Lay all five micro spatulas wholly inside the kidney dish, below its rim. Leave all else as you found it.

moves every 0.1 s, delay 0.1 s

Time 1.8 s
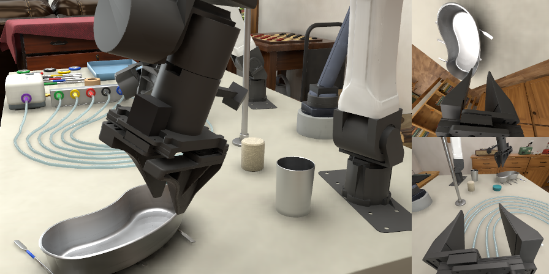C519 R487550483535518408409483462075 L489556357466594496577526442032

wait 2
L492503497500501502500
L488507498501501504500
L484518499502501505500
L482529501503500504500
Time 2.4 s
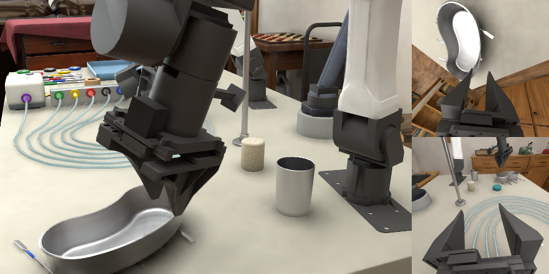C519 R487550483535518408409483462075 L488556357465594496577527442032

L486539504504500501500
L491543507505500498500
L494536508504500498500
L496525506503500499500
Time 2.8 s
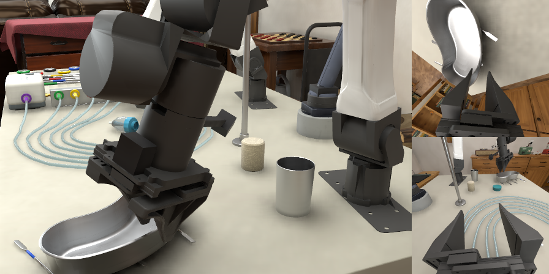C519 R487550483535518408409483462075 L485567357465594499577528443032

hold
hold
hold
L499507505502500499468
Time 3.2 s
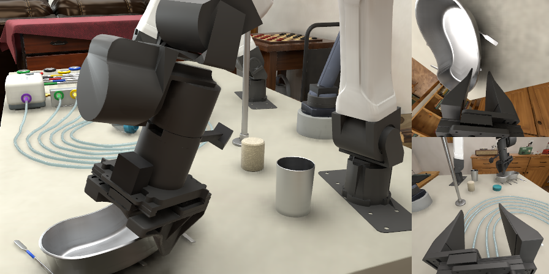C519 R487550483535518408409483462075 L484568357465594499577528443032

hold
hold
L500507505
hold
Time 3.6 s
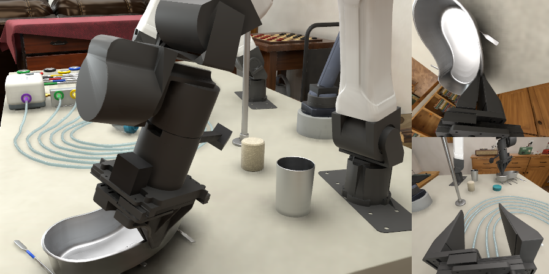C519 R487550483535518408409483462075 L484569357465594499577528443002

hold
hold
L502496505
L503486506
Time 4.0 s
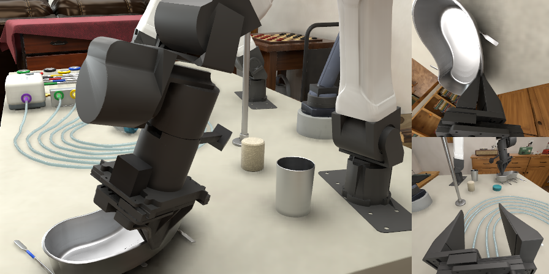C519 R487550483535518408409483462075 L484569357465594499577528443002

L501478504501501500500
L498472503500502501500
L492474505500507502500
L486481510499513503500
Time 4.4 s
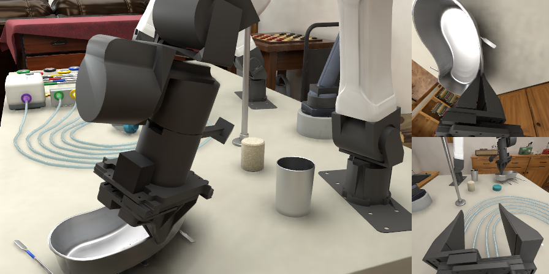C519 R487550483535518408409483462075 L485566358468595501578527443002

L476487523500523503500
L467492536501531502500
L459495545503538501500
L455498550503541500500
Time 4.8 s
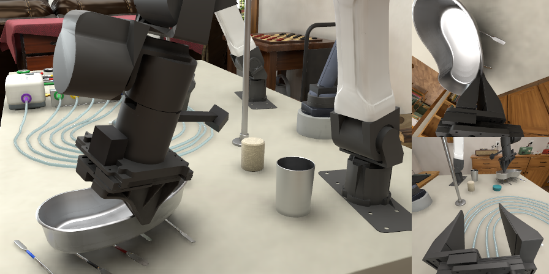C519 R487550483535518408409483462075 L480563363467594505566527430002

L457498551504543500500
L460498552504543499500
L461497551504543499500
L461499549504543499500
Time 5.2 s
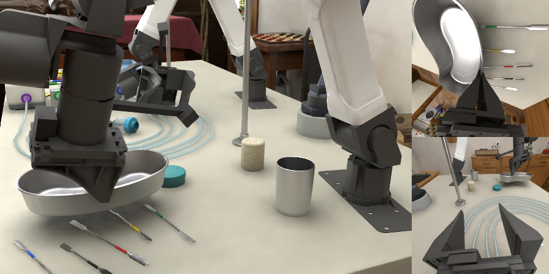C519 R487550483535518408409483462075 L463563379473594519530527408002

L457503547503540501500
L455508543503535503500
L461515535502527504500
L472520525502518503500
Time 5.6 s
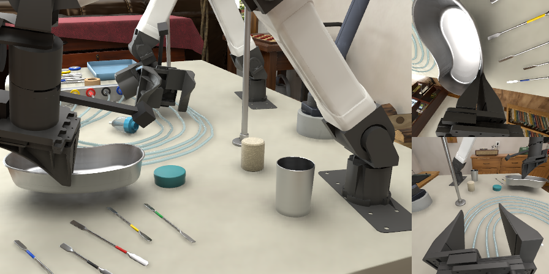C519 R487550483535518408409483462075 L450564389477594527499527404002

L489524516502511500500
L500526510503506497500
L503522506503504497500
L503518505503502497528
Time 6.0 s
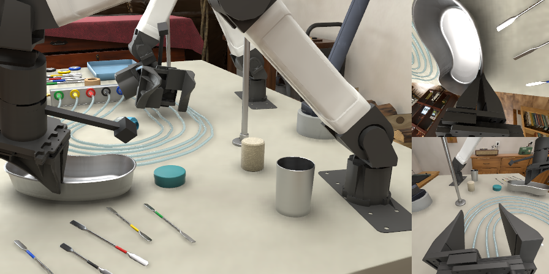C519 R487550483535518408409483462075 L446569394480593529488527405002

L504518505
hold
hold
hold
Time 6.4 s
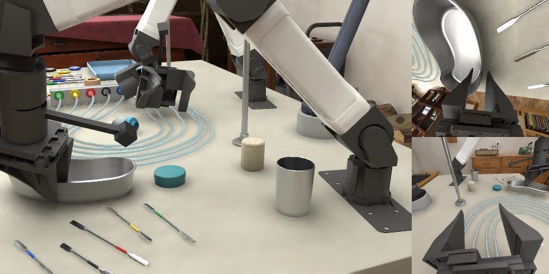C519 R487550483535518408409483462075 L446571394480593530488528405030

hold
L508497503501502496500
L512482501499504496500
L505465493494511503500
L495451483488519514496
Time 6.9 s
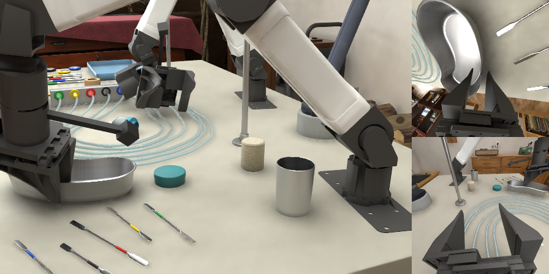C519 R487550483535518408409483462075 L448569394484594531487529405030

L501455474482529520500
L516464468478538522500
L534475466475545523500
L545489466475549521500
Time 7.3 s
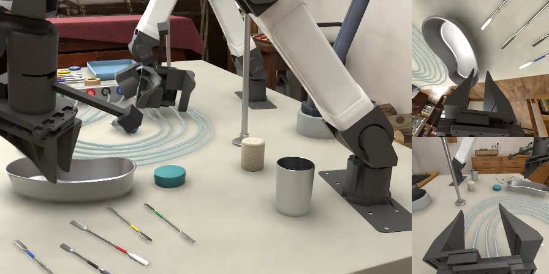C519 R487550483535518408409483462075 L452559388475594522459511409026

L545501468478546521500
L540506470483540521500
L530510474488529517500
L519513481492520513500
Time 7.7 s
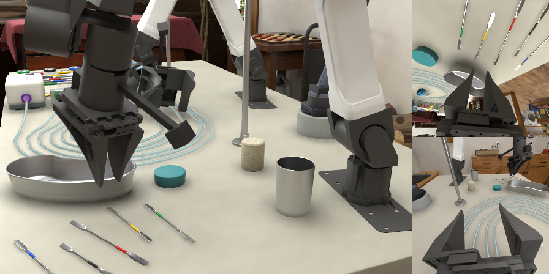C519 R487550483535518408409483462075 L469561382472594518431493428026

L508513490496513508500
L502513497
L499508499500505504500
hold
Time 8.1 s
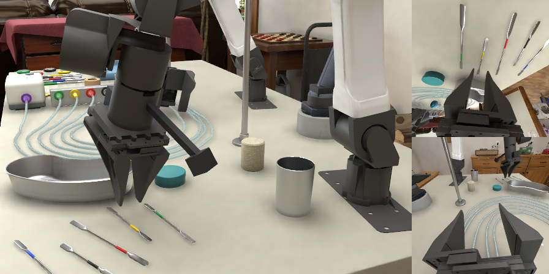C519 R487550483535518408409483462075 L474566379470594517423487437026

L496499499500502503500
L497498499
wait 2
L503503503505500496500
L506507505510500492500
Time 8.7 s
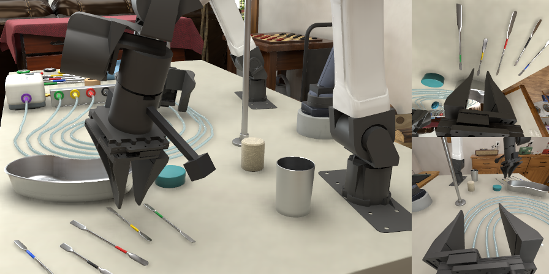C519 R487550483535518408409483462075 L474567379469594518422486438026

L498511500511499492500
L487513493510498495500
L490517493507498497500
L497519497505499497500
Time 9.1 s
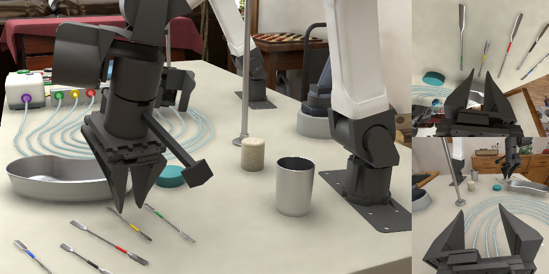C519 R487550483535518408409483462075 L473570378475594524423496436026

L503518500
L503517501
L504518501502501498500
L505518501
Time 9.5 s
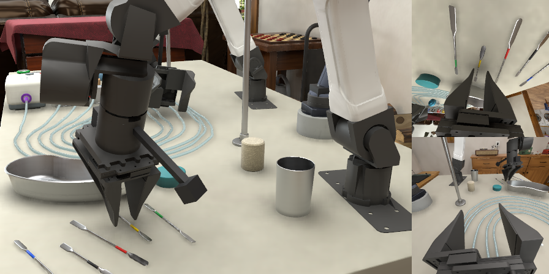C519 R487550483535518408409483462075 L473573378476593526424498435026

L504517501
L504516501502501498474
hold
hold
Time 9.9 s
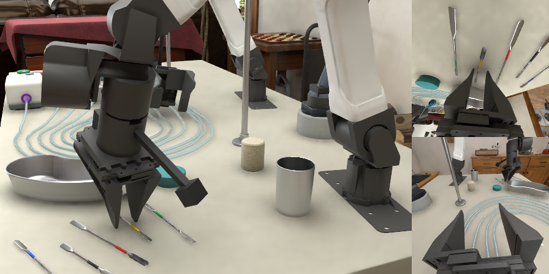C519 R487550483535518408409483462075 L474573379477593528424500436013

hold
L500516497
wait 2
L508499500501499496500
L513481502501497494500
L506460503500491496500
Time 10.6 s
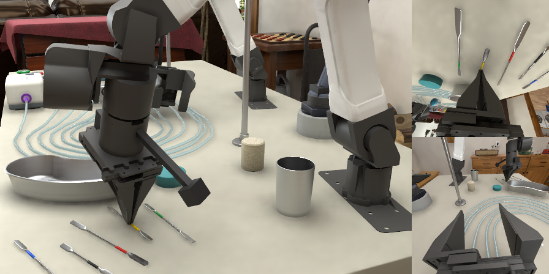C519 R487550483535518408409483462075 L474573379478593528424501435001

L492443504499483499500
L467443509497470504500
L449455518496459507500
L445474533497450504500
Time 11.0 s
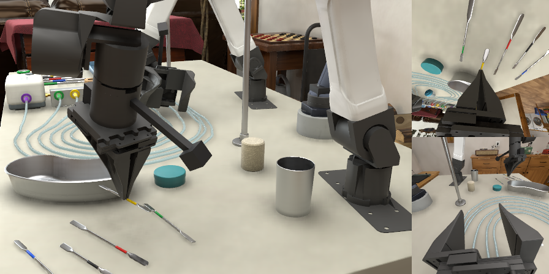C519 R487550483535518408409483462075 L469560381472593523436500423001

L446491543498446500500
L447504544499448498500
L449511540499454498500
L459512530499464500500
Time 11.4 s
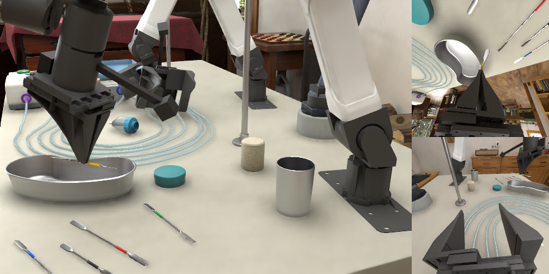C519 R487550483535518408409483462075 L455557393465593510467498406001

L469511519
L483510509
L491509502499490500500
L495508499
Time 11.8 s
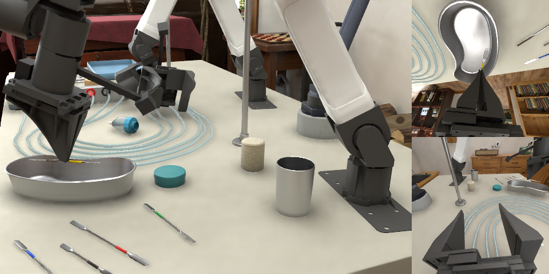C519 R487550483535518408409483462075 L447560400464593502488498401001

hold
hold
hold
hold
L495513501500497500500
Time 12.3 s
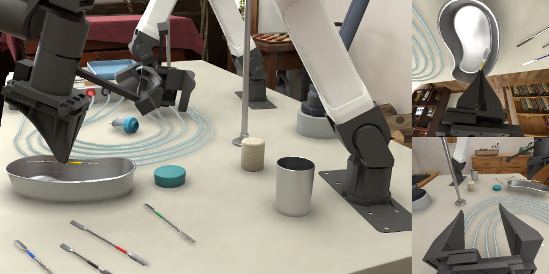C519 R487550483535518408409483462075 L447560400464593501491498400001

L494521503500496501500
L495531504500496500500
L499540505
L503543505499498496500
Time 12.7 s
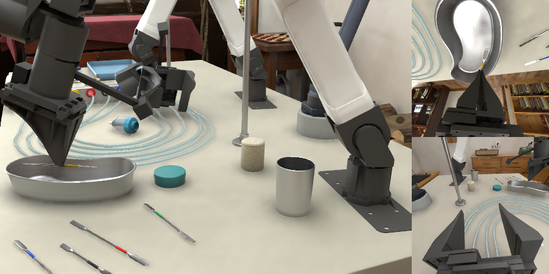C519 R487550483535518408409483462075 L446563400462593501494498400001

L504540505
L503531504499499497500
L503524502499499498516
hold
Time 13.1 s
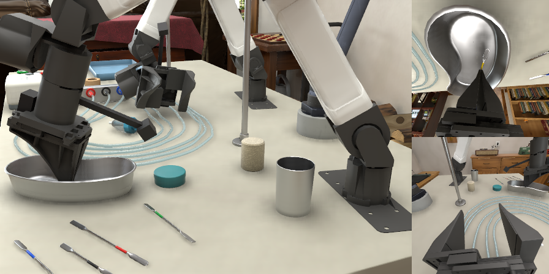C519 R487550483535518408409483462075 L447571401465594500494498400012

L501514501
hold
hold
hold
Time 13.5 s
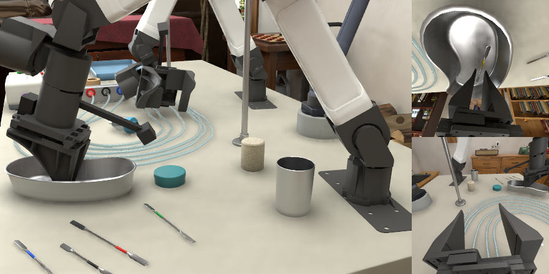C519 R487550483535518408409483462075 L446572401464593500494498400017

hold
L509495503500502496500
L513476502499505496500
L511457497498513499500
L508441490497523505508
L519443480496535509500
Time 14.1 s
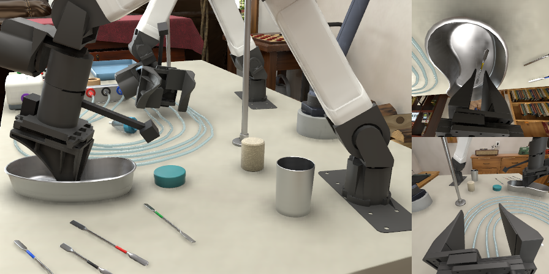C519 R487550483535518408409483462075 L449571401469595500492498400017

L539458471494545509500
L564480462492551505500
L581503460490555500500
L576511462489553500500
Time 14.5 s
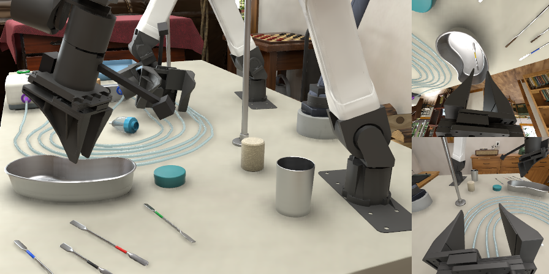C519 R487550483535518408409483462075 L457557394462592506463491407025

L561510467491547505500
L542509475494536507500
L526512483
L513516492498516505500
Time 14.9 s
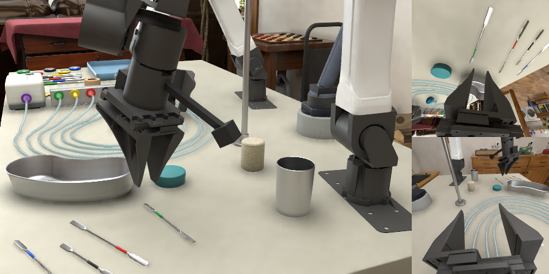C519 R487550483535518408409483462075 L481561382469594513430487430025

L507517498500510502500
hold
L498505500500504502500
hold
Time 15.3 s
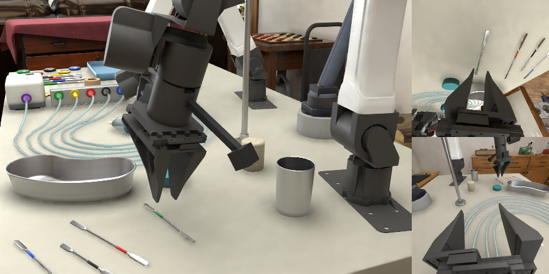C519 R487550483535518408409483462075 L486566381470594515422485439025

hold
hold
hold
L506507502506502495500
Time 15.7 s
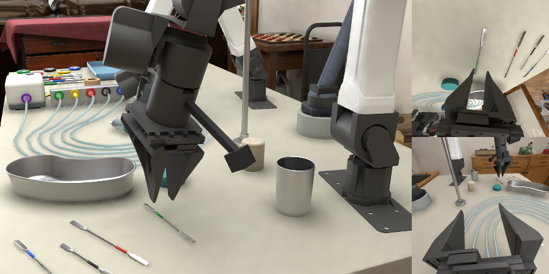C519 R487550483535518408409483462075 L485566381469594515422484440025

L508512503511503491500
L503517497512502490500
L494520492510501493500
L494519494507501496500
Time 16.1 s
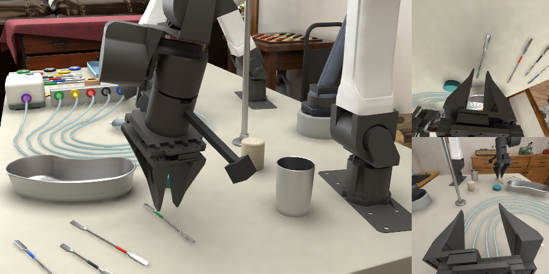C519 R487550483535518408409483462075 L486570379477595522421495439025

L500519499505501497500
L504516502504501498500
L504514503
L505513503
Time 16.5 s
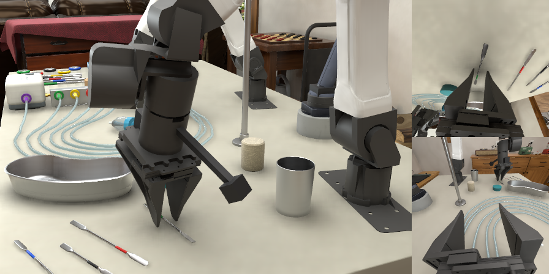C519 R487550483535518408409483462075 L486573379479594525421498439025

hold
L505513503502501498474
hold
L503513502
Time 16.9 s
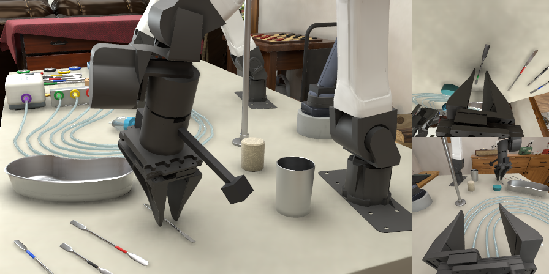C519 R487550483535518408409483462075 L487573380480594527421500439002

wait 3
L510495502502499496500
L515477504502496493500
L503455503501488496500
L482437503499478501500
